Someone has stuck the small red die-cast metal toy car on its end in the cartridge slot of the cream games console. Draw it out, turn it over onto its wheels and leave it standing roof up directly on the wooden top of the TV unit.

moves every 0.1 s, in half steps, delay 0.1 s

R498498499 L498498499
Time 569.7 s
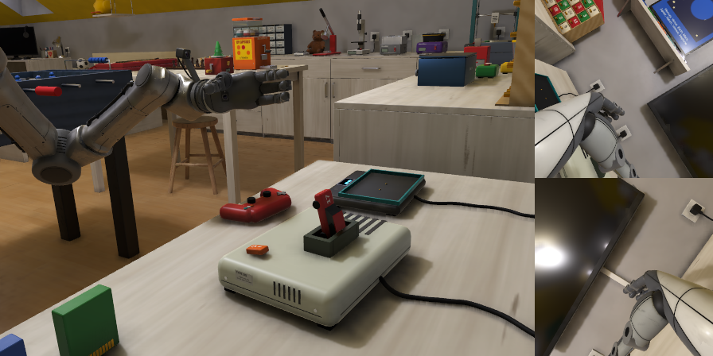C517 R437515282586490550550501413104t509490633i525612635m507613635r489613631e308567286 L495515444513487402401501487104t509510633i525388635m507387635r489387631e383559507

Li499500500m500502500
Li497500500m499521498r499511501
Li494500500m498547484r499545493
Li493500500m500559458r500563468
Lm501542454r501554444
Li497500500m502518466r502526449
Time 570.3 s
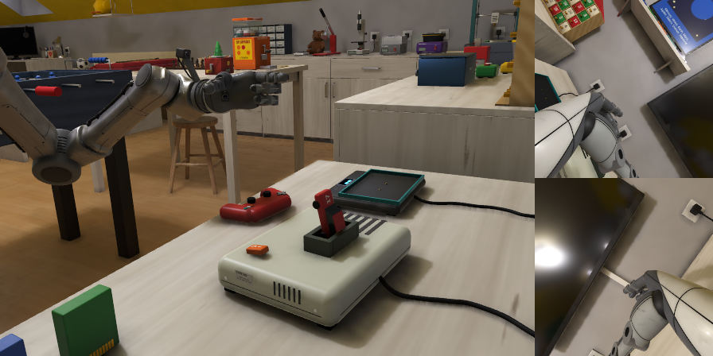C517 R437515281586491550550502413104t509490633i525612635m507613635r489613631e308567286 L495515444513487402401501487078t509510633i518387634m505444607r487443613e383559507

hold
Lm500501493r500500492
Lt501498501i500503501m500500495r500500497
L506500490504506493500t501494501i500507501
L518502473510514483500t501491501i500510501
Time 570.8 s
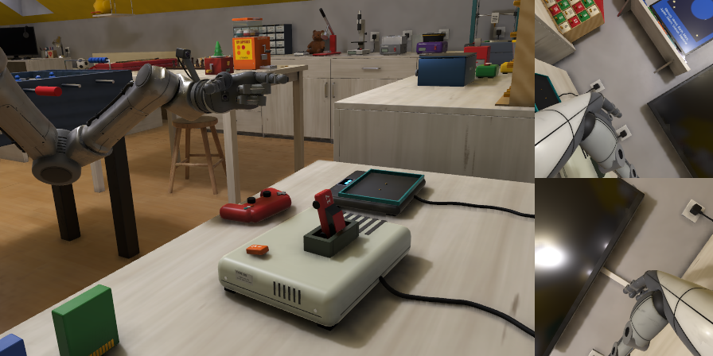C517 R437515282586490550550502414104t509490633i525612635m507613635r489613631e308567286 L495516444512487402401502487072t509509633i516389635m506453581r489457572e383559507

L529504454515524474500t502490500i500510500
L538506439522532466500t501493500i500510500
L540506435525534461500i500510500
L539506437525536461500t501498499i500505500
L538506439525536461500t501495500i500504500
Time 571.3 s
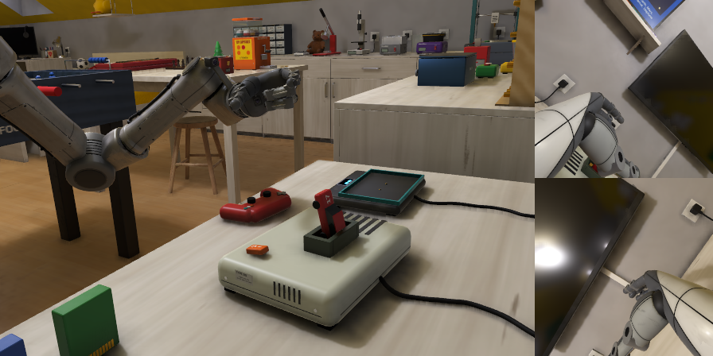C517 R438515282586491550550502414104t509490633i525612635m507613635r489613631e308567286 L504519427481507402408534520052t511498634i516407636m507453580r489457571e411560496

L534506441526536462500t502491500i500504500
L532508444527534460500t500501500i500501500
L530506448526534459500t500490500i501513499m500500498r500499499
L527506449525534461500t500500499i500501500m500501500r500499500
L523508451526534462500t500498500
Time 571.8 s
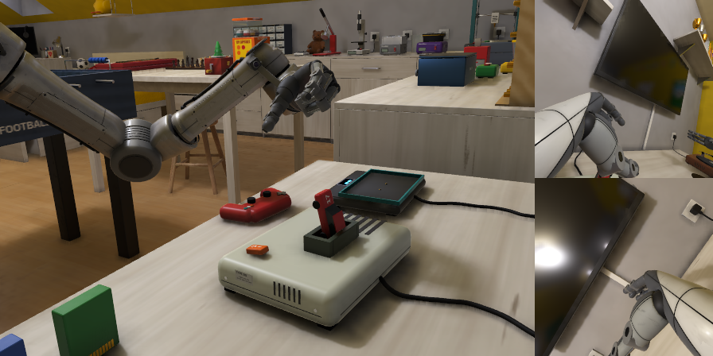C517 R437515282586491550550502413104t509490633i525612635m507613635r489613631e308567286 L511523414460536416435554554040t512490634i517415635m507453579r489457570e434552486

L521508455527536460500t500499500m500500501
L519508458526536459500
L517508462526534459500
L514510464525534461500
L510510467525534461500
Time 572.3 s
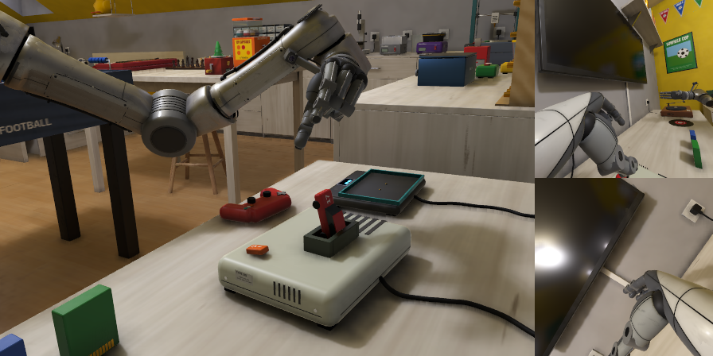C517 R438515282586491550550502413104t509490633i525612635m507613635r489613631e308567286 L517528403455569443480554581040t512488634i517411636m507453580r489456571e456536473

L509510468526534459500
L507512472526534459500e539442465
L505512475526534459500e534440478
L502514480526534459500e528442488
L498514483525536461500e521446491
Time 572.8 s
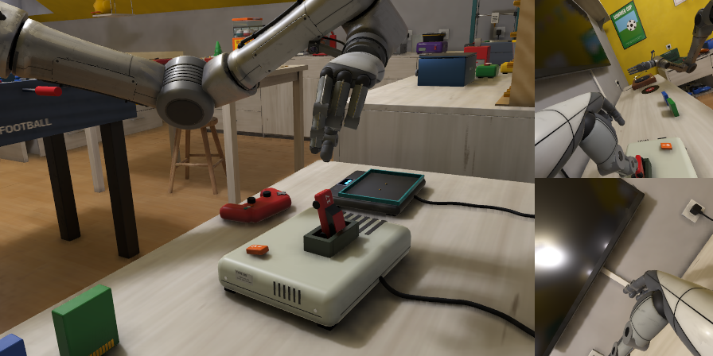C517 R437515282586490550550502413104t509490633i525612635m507613635r489613631e308567286 L520533397472593474526533591039t512488634i517411636m507453580r489456571e467521462

R497498501 L496516486525534461500e516458493
L494516490524532463500e512462500
L494510494516524472500e508472502
L497504498508512486500e504488498
hold
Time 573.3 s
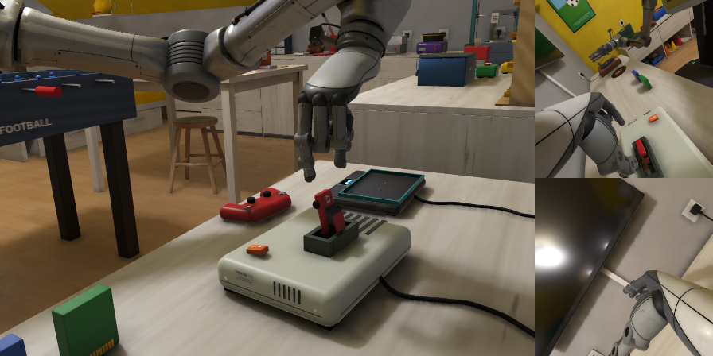C517 R437515282586490550550501414104t509490633i525612635m507613635r489613631e308567286 L521538395499600498557502582039t512488634i517411636m507453580r489456571e470509463

hold
L498498499500500500500
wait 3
L496496500
hold
L496496500
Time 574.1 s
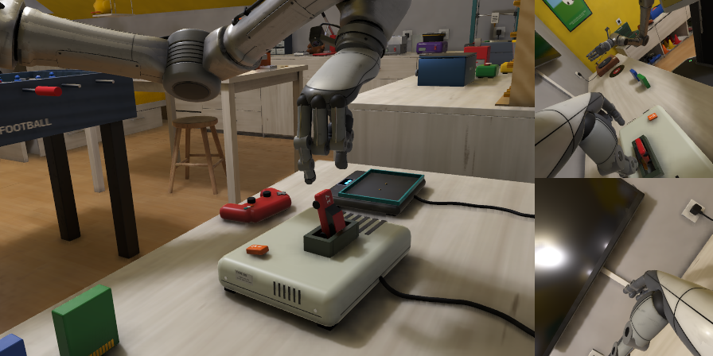C517 R437515282586490550550502414104t509490633i525612635m507613635r489613631e308567286 L521538395499600498558502582039t512488634i517411636m507453580r489456571e470509462

hold
hold
L499500502t500501500
L500516504t501498500i500504500
L503534506497500501500t501497500i500505500
L504546505
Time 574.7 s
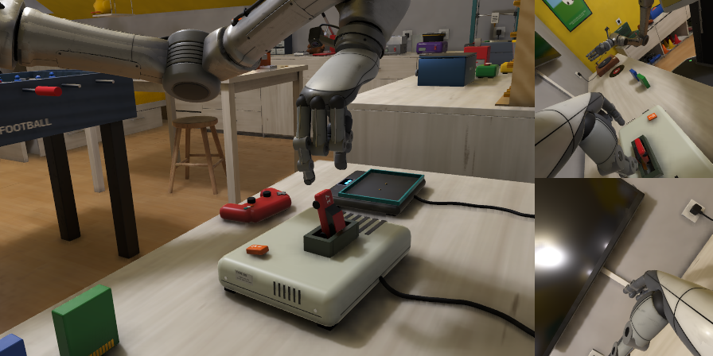C517 R437515282586490550550502414104t509490633i525612635m507613635r489613631e308567286 L521540395499600498557502582038t512487634i517413636m507453580r489456571e470511463

L502550504i500505500
L499542502500500500500t500498500i499505500
L497534501i499505500
L498522499t501498500i500505500
L498510499500500500500t500497500i500506500
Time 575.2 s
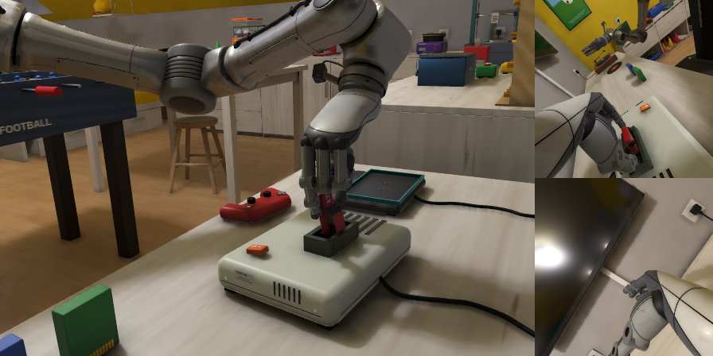C517 R437515282586491550550502414104t509490633i525612635m507613635r489613631e308567286 L522552396498600496557504582032t513484634i516419636m507453580r489456571e469515462

L497502501t500496500i500506500
Lt501496500i500506500
Lt501495500i500506500
Lt501495500i500506500
Lt501495500i500506500
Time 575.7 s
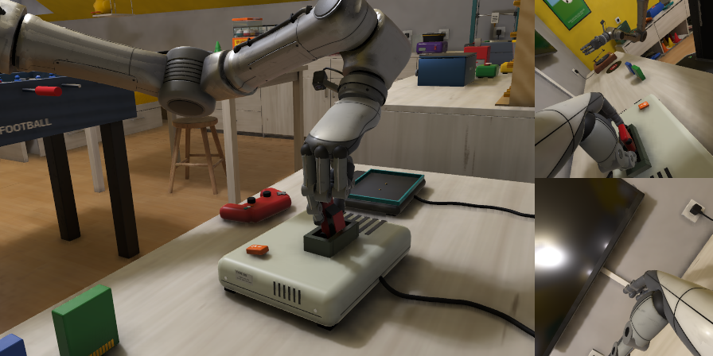C517 R437515282586490550550502414104t509490633i525612635m507613635r489613631e308567286 L522553396498600496557504582023t514479634i516427636m507453580r489456571e468516462

Lt501495500i501507500
Lt501495500i500501499
Lt500496499i500506498
Lt501488497i502514495m500500498r500500498
Lt502481495i504521493m500500496r500500497
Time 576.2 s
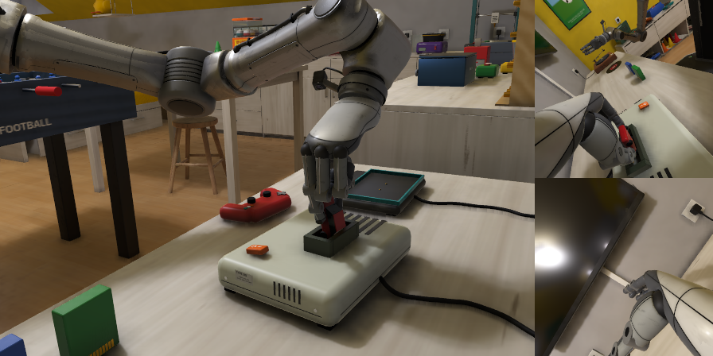C517 R437515282586490550550502414104t509490633i525612635m507613635r489613631e308567286 L522553396498600496557504582016t514475634i516432636m507453580r489456571e468516462

Lt502478494i504522492
Lt502478494m500500497r500500497
Lt502478494m500500497r500500497
Lt502478494m500500497
L498492499t502478494m500500497r500499497
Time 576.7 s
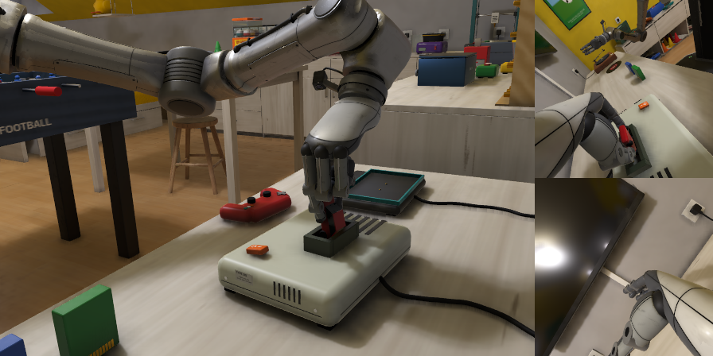C517 R437515282586490550550502414104t509490633i525612635m507613635r489613631e308567286 L522553396498600496557504582014t515474634i518434635m507453575r489456567e468516462

L497486498t502478494m500500497r500499497
L497474498t502478494m500500497
L498462499t502478494m500500497r500499497
L498454499t502478494m500500497
L497452501t503478494m500499497r500499498
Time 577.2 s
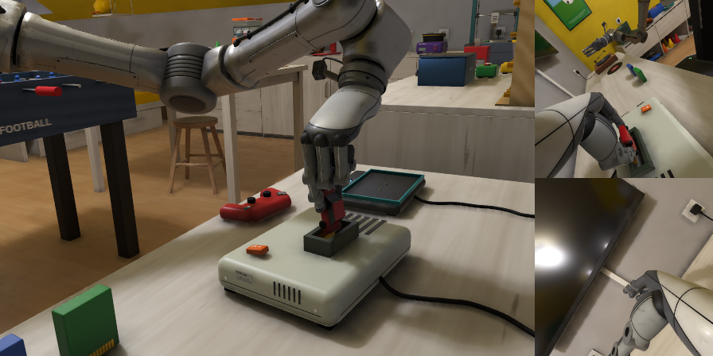C517 R437515282586490550550502414104t509490633i525612635m507613635r489613631e308567286 L522547395498600496557504582014t515474634i518434635m507452570r489455562e469513462

L497468501t503478494r500499499
L498486499t503478494
Lt503478494
Lt503478494
L497498501t503478494
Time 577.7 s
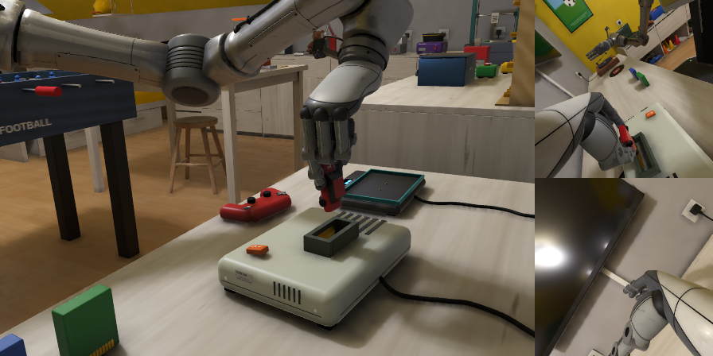C517 R437515282586491550550502414104t509490633i525612635m507613635r489613631e308567286 L522542395498600496557504582015t515474634i518434635m507451568r489453560e470511462

L484498504496500495500t503478494
L466496511489500487500t503478494
L451494518484500479500
L437498522480500475500e449530597
L432502523476500473500
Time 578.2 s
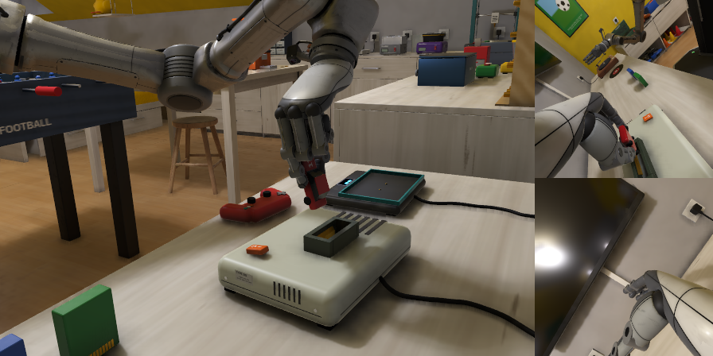C517 R437515282586490550550501414104t509490633i525612635m507613635r489613631e308567286 L514542398510599488558504582015t515474634i518434635m507451568r489453560e465515473

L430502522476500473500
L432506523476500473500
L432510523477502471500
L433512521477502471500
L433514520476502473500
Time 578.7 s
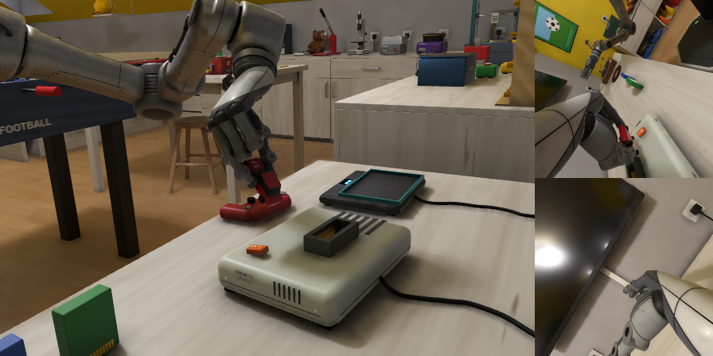C517 R437515282586490550550501414104t509490633i525612635m507613635r489613631e308567285 L495543404538586466559505580015t515474634i518434635m507451568r489453560e441526503

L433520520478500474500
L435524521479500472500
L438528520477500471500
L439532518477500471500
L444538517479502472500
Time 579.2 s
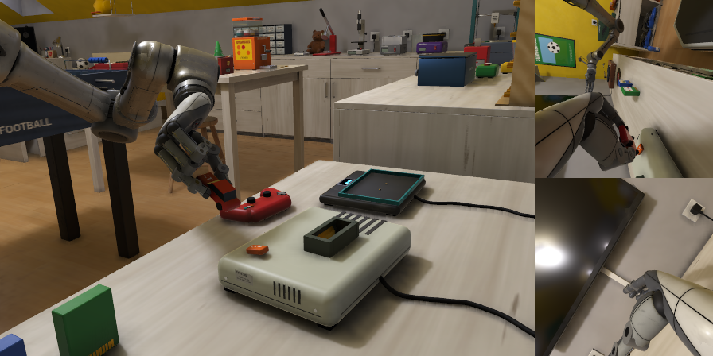C517 R437515282586490550550501414104t509490633i525612635m507613635r489613631e308567285 L480549408557566451561507579015t515474634i518434635m507451568r489453560e418538513

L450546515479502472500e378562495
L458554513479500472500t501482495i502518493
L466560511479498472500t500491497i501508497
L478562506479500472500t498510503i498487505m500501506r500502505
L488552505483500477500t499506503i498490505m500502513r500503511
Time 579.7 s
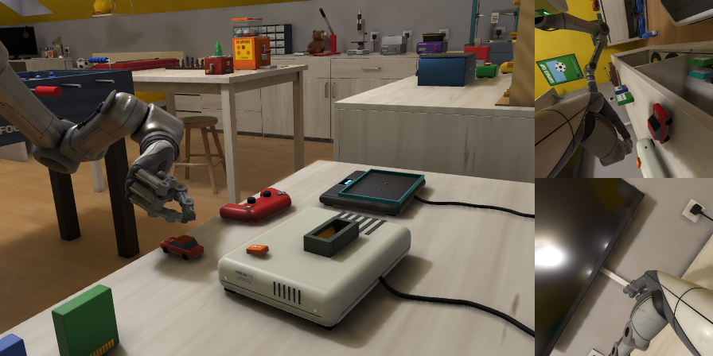C517 R437515282586490550550501414104t509490633i525612635m507613635r489613631e308567286 L470562412571537440562506578000t517460631i519448631m507451568r489453560e385554512

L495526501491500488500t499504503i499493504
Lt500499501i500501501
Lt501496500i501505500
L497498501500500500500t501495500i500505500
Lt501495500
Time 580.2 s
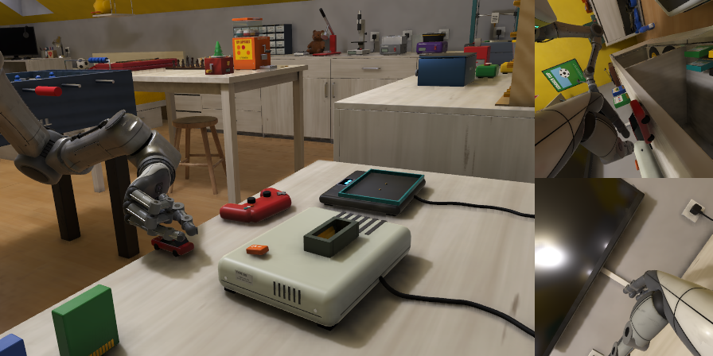C517 R437515282586490550550502414104t509490633i525612635m507613635r489613631e308567286 L469567412574527438563506577000t516463634i518442636m507453581r489456571e376559508

L500498500t500497500i500502500
L500494500504500505500t500502500i499492499
L497486501511500513500t499507500i499488500
L494476506518500524500t498510500i498484500
L490472513523500532500t498511500i499486500
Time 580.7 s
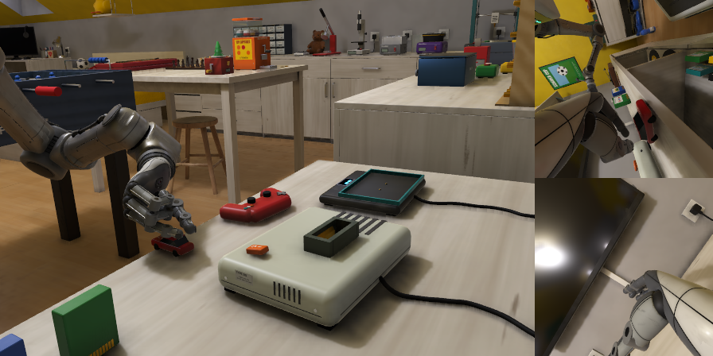C517 R437515282586490550550502414104t509490633i525612635m507613635r489613631e308567286 L469565412571536440563506578003t516464634i517436635m507453581r489456571e378557510

L486472517525500533500t498511500i499488500
L482472520527500534500t498511500i500489500
L481476521527502534500t498511500i500489500
L483482522526502535500t498511500i500489500
L483486522526500535500
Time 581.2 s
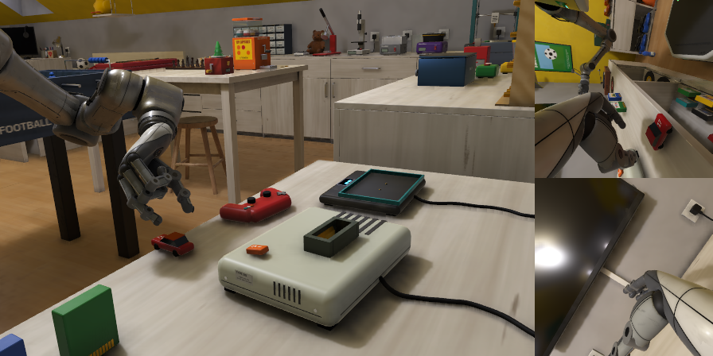C517 R437515282586490550550502414104t509490633i525612635m507613635r489613631e308567286 L463560419552573455561506579032t513483634i516415636m507453581r489456571e397537522

L485490519526500535500
L488498514526502535500
L495506509525502533500e570458494
L498506503518500524500
L497502501509500512500
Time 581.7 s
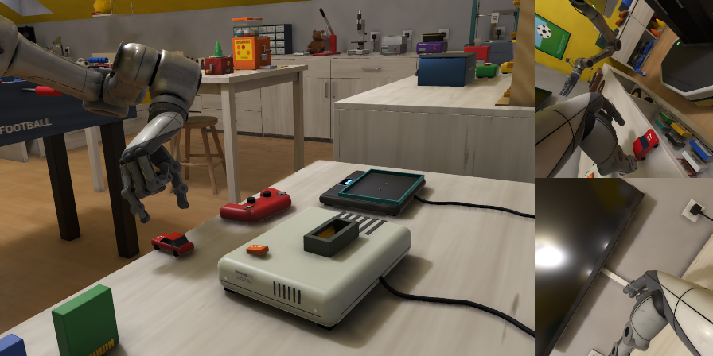C517 R437515282586491550550502413104t509490633i525612635m507613635r489613631e308567286 L460561423528592473559505580038t512487634i516411636m507453581r489456571e411526524

L497498501504500505500
hold
hold
hold
hold
L499514497t501496500i500502500
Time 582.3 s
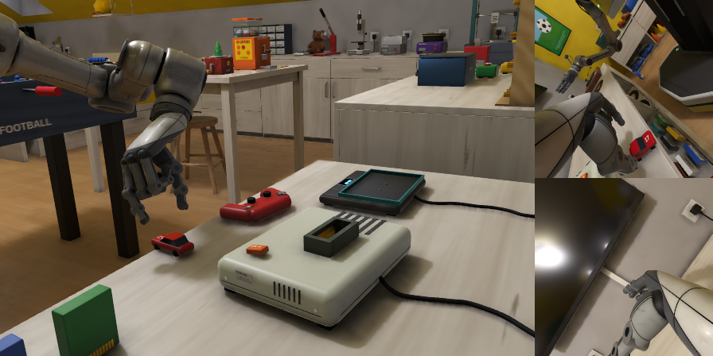C517 R437515282586491550550502414104t509490633i525612635m507613635r489613631e308567285 L460561423524594476559505581038t512487634i516411636m507453581r489456571e415524523

L503530495t501493500i500505500
L504538493499498497500
L504538493t500497500i500505500
L503532495t500499500i500505500
L503526495t500499500i500505500
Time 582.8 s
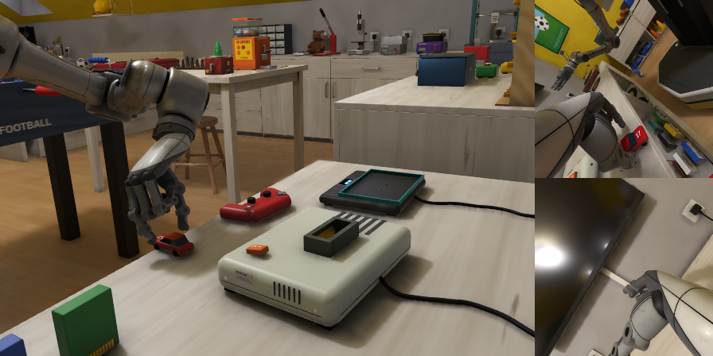C517 R437515282586491550550502414104t509490633i525612635m507613635r489613631e308567285 L462571422525594476558505581028t513480634i516418636m507453581r489456571e414529521

L502518497t501497500i500506500
L501510498t501496500i500506500
Lt501496500i500506500
Lt501496500i500506500
Lt501496500i500506500
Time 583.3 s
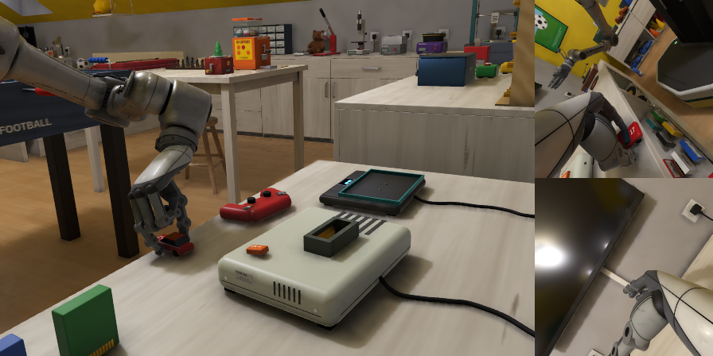C517 R437515282586491550550502414104t509490633i525612635m507613635r489613631e308567285 L462574421525594476558505581020t514476634i516426636m507453581r489456571e414531520

Lt501496500i500506500
Lt501495500i500506500
Lt500497499i500505499
Lt501489497i502512496m500500497r500500498
Lt501481495i503519493r500500497
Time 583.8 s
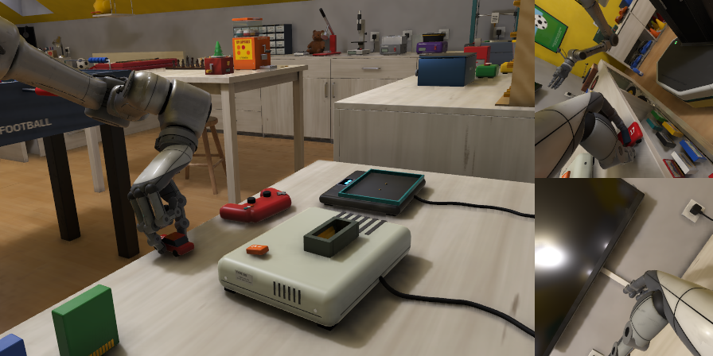C517 R437515282586491550550502414104t509490633i525612635m507613635r489613631e308567285 L462574421526594476558505581015t515473634i516431636m507453581r489456571e414531520

L498492499t502477493i504520492m500500496
L501484498t502477494i503520493m500500496r500500497
L508478493t502477493r500500497
L516476488t502478494m500500497r500500497
L518480485t502478494m500500497r500499497
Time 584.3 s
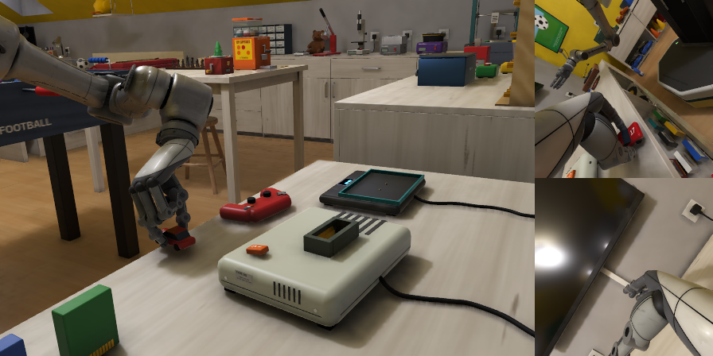C517 R437515282586490550550502414104t509490633i525612635m507613635r489613631e308567285 L464571420526594476558505581013t515472634i517432635m507453575r489456566e415530520

L514486487t502478494m500500497r500499497
L508492493t502478494m500500497r500499497
L502496497t502478494m500500497r500499497
Lt502478494m500500497
Lt502478494m500499498r500499498
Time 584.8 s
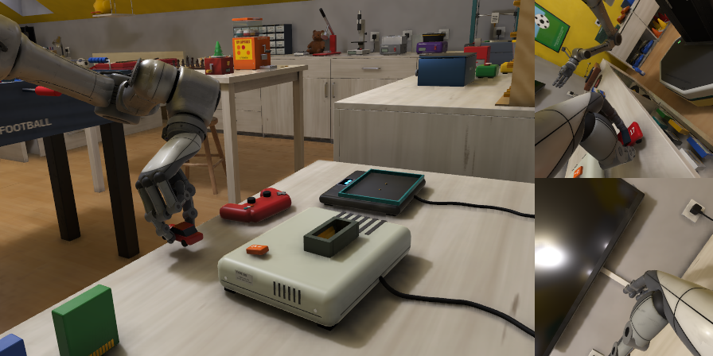C517 R437515282586490550550502414104t509490633i525612635m507613635r489613631e308567286 L467568418525594476558505581013t515472634i516432635m507453570r489455561e420529518

L501498498t502478494m500499498r500499499
L513500489t502478494m500499499
L528502479t502478494m500499499
L533508475t502478494
L529514477t502478494
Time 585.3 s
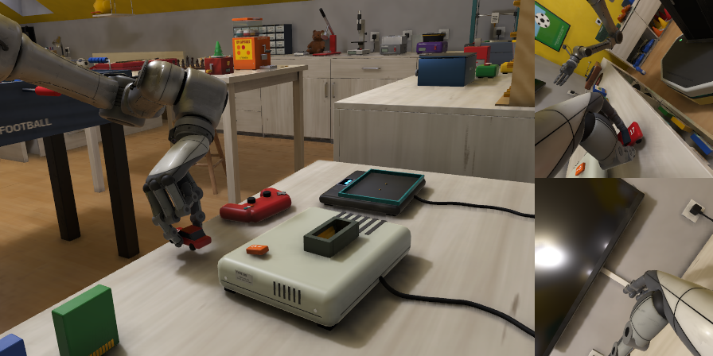C517 R437515282586491550550502413104t509490633i525612635m507613635r489613631e308567286 L471569414525594476558505581014t515472634i516432635m507452568r489454560e423530515

L520516486500500500500t502478494
L508516493t502478494
L502512497t502478494
L500506500t501478494
Lt501478494
